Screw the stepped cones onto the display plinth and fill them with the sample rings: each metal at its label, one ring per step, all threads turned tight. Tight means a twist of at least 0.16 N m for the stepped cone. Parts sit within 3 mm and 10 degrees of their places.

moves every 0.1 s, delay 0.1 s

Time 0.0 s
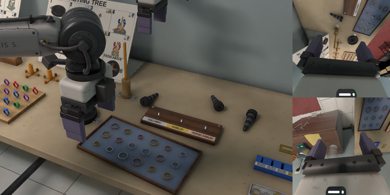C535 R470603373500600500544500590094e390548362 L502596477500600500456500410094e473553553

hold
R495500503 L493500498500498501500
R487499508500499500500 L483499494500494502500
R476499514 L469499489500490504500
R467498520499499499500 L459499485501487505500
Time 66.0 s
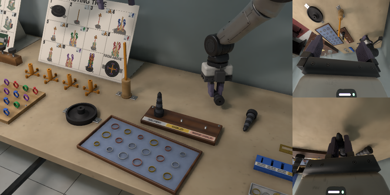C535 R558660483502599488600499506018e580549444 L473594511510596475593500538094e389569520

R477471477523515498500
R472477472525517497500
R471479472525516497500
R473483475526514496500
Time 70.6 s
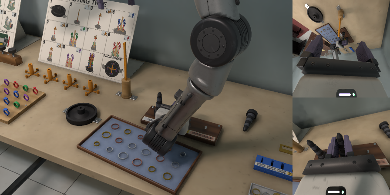C535 R527650452544504589590502455018e535572402 L473594511510596475593500538094e389569520

hold
R503501499
R503501500
R503500501
R502500502
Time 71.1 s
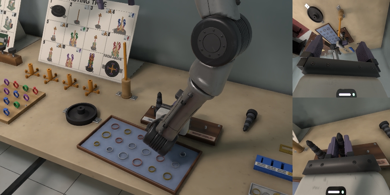C535 R527650452544505590590502456018e536572402 L473594511510596475593500538094e389569520

R501500502500500499500
R501501501
R500502499
hold
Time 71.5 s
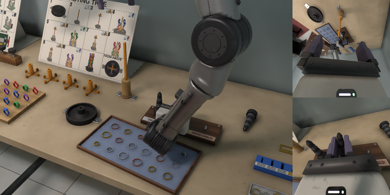C535 R527651452544505590590502456018e535572403 L473594511510596475593500538094e389569520

R501500498
hold
hold
R501500498500500500514
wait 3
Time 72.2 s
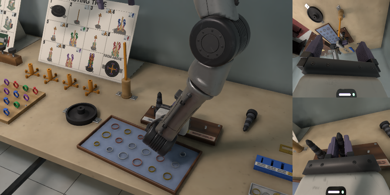C535 R527651452544505590590501456018e535572403 L473594511510596475593500538094e389569520

hold
hold
hold
hold
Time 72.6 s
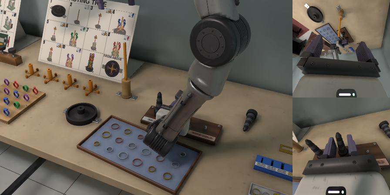C535 R527651452544505590590501456032e535572403 L473594511510596475593500538094e389569520

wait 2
R500502501493500503500
R501503502484500507500
R503505502474500511500
R502506502467500515500
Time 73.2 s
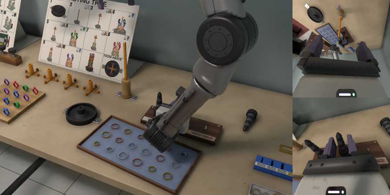C535 R527652452544523587589501455032e544567398 L473594511510596475593500538094e389569520

R501506501465500516500e541475492
R500506500465499517500
R499505500467499516500
R498505499469500515500
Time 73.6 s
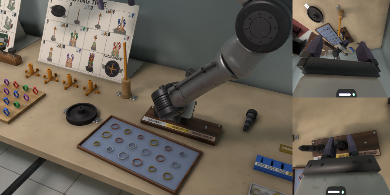C535 R528654453533568566589500455032e556559396 L473594511510596475593500538094e389569520

R498505498470499514500
R498504497470497514500
R499504496472491511500
R499503497480474506500
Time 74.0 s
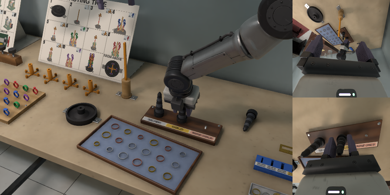C535 R526656452511596524591500459032e570555407 L473594511510596475593500538094e389569520

R500503499488459502500
R501503498492452499500
R501502498493451498500
R500502499494451498500
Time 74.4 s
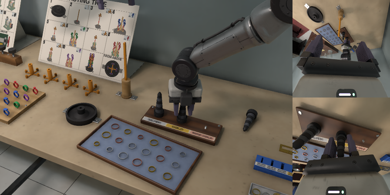C535 R526657451499600509598499519032e577552421 L473594511510596475593500538094e389569520

R501502499494454498500
R501501499495464498500
R501501499497475498500
R501501499499488499500
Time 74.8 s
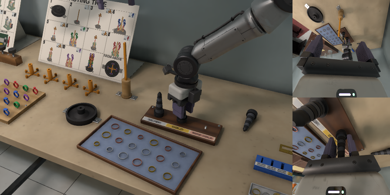C535 R526658451499600501570500572032e579552431 L473594511510596475593500538094e389569520

R500500500
hold
R500500500500500500500
hold
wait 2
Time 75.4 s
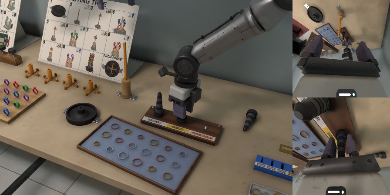C535 R526658451499600500565500576032e579551432 L473594511510596475593500538094e389569520

hold
R499500501
R498500502499499499467
hold
R499500501500500500500
hold
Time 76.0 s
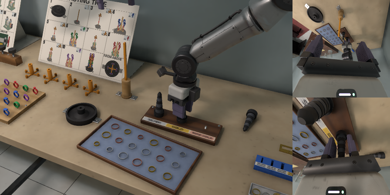C535 R526658451500600499564500577031e578552433 L473594511510596475593500538094e389569520

hold
R500500499
R500500499500504500500
R500500499500522500500e497502485
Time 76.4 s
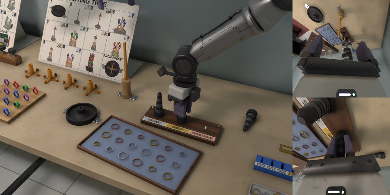C535 R526658451500600500566500575020e578552432 L473594511510596475593500538094e389569520

R500500499500541500500
R500500499500550500500
R500500499500552499500
R500500499500553499500
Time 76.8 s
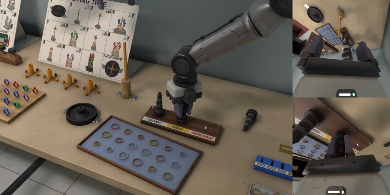C535 R526658451500600499599500516020e576554422 L473594511510596475593500538094e389569520

R500500499500553499500
R500500499500552499500
R500500499500552499500
R499500499500552499500
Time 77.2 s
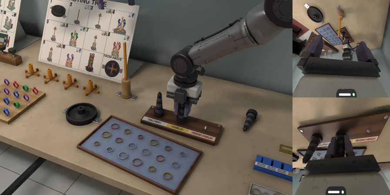C535 R526658451500600500581500441020e571555413 L473594511510596475593500538094e389569520

R499500499500552499500
R499500499500553499500
R499500500500553499500e479507475
R499500500500553500500
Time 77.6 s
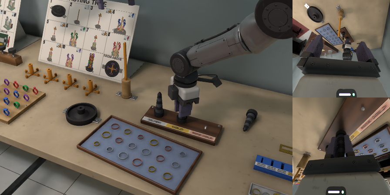C535 R526658451500600500525500403020e567557406 L473594511510596475593500538094e389569520

R499500500500552500500
R499500500500552500500
R499500500500553500500
R499500500500552500500
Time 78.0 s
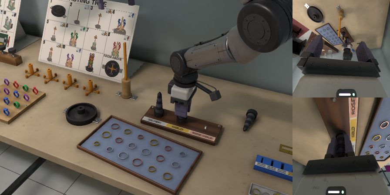C535 R526658451500600500440500420020e553560394 L473594511510596475593500538094e389569520

R499500500500552500500
R499500500500553500500
R499500500500553500500e454508483
R499501500500552500500
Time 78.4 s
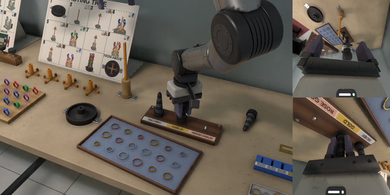C535 R526658451500600500401500486020e537563386 L473594511510596475593500538094e389569520

R499501500500552499500
R499501501500553499500
R499501501500553499500
R499501501500552499500
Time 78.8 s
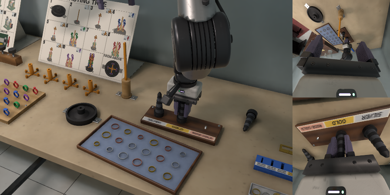C535 R526658451500600500420500561020e515566384 L473594511510596475593500538094e389569520

R499501500500548499500
R499501500500531499500
hold
hold
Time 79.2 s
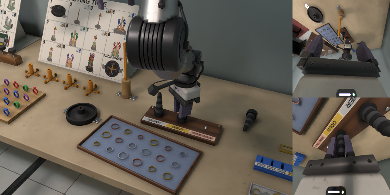C535 R526658451500600500456500590020e501567387 L473594511510596475593500538094e389569520

hold
R499501500500500500511
hold
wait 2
R500500501
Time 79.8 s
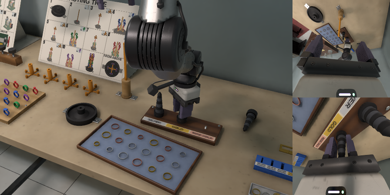C535 R526658451500600500456500590031e501567387 L473594511510596475593500538094e389569520

hold
R500500501500496500500
R500500501500478500500
R500500500500459500500
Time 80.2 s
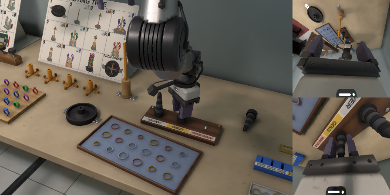C535 R525658451500600500450500587031e502568387 L473594511510596475593500538094e389569520

R501499499500450500500
R500500500500448500500
R500500501500448500500
R500500500499448501500
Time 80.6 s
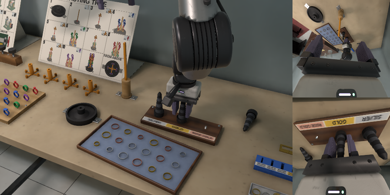C535 R526658451501600500404501529031e521565384 L473594511510596475593500538094e389569520

R501500499499448501500
R501500500500448501500
R500500500500449501500
R500500500500449500500
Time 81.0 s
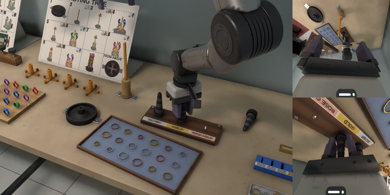C535 R526658451500600500417500444031e546562390 L473594511510596475593500538094e389569520

R500500500500449500500
R500500500499448501500
R500500500499449501500
R500499500500449500500
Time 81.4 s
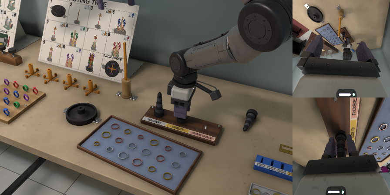C535 R526658451500600500481500402031e560559399 L473594511510596475593500538094e389569520

R500499500500449500500
R500500501500448501500
R500500501499448501500
R500500500499449500500
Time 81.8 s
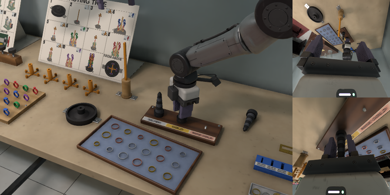C535 R526658451500600500556500417031e569556409 L473594511510596475593500538094e389569520

R500500500500448500500
R500500500500448501500
R500500500499449501500
R500500500499449500500
